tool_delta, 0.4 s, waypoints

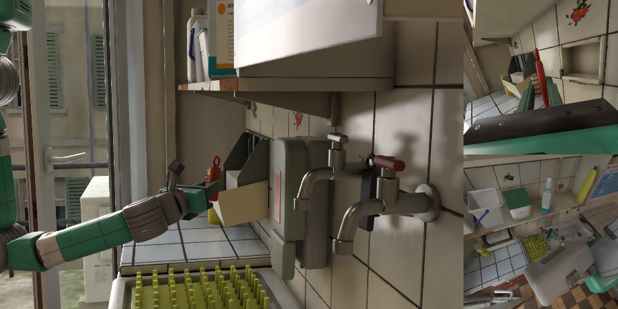R -49 223 1088, 54 -14 83, 83 -6 -55, 23. Base. Camera 493, 0 14 99, 100 0 0

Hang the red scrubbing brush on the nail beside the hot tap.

R534555475470507516477 B499500500
